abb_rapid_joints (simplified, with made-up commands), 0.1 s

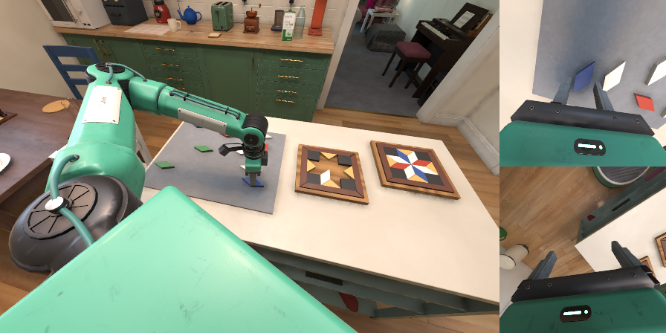R joints -7 119 13 111 118 -84 25, 458 -460 309, 0 0 -100, 0 100 0, 110. L joints 91 63 -108 126 80 -76 9, 444 286 52, 0 0 -100, 82 58 0, 44. Torso joints 644. Base. Head 38 49. Camera 115 47 581, 51 40 -76, 61 -79 0
T_ROB_R: MoveAbsJ [-6.7,118.8,12.6,111.3,118.5,-84.0,24.8], v10, fine, tool0;
T_ROB_R: g_MoveTo 110.0;
T_ROB_L: MoveAbsJ [91.4,63.4,-107.9,126.2,80.3,-76.4,9.2], v10, fine, tool0;
T_ROB_L: g_MoveTo 44.4;
Set_torso [644.0];
Set_base [0.0,0.0,0.0];
Set_head [37.5,49.3];

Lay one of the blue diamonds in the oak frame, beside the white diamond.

T_ROB_R: MoveAbsJ [-6.6,118.8,12.6,111.4,118.5,-84.0,24.8], v10, fine, tool0;
T_ROB_L: MoveAbsJ [91.4,63.5,-108.0,126.3,80.2,-76.3,8.9], v10, fine, tool0;
Set_base [0.0,-0.1,0.0];
